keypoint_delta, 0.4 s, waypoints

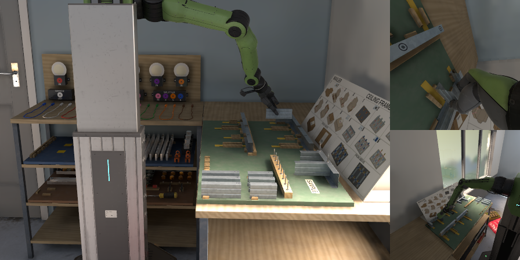R 381 477 1945, 59 76 -27, 20 19 96, 0, tips 16 39 124, 23 50 126, 7 51 125, -10 43 56. Base. Camera 579, 0 28 96, 100 0 0

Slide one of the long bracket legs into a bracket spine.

R499539493500504511500502511t504520492i498490496m499493496r500500500
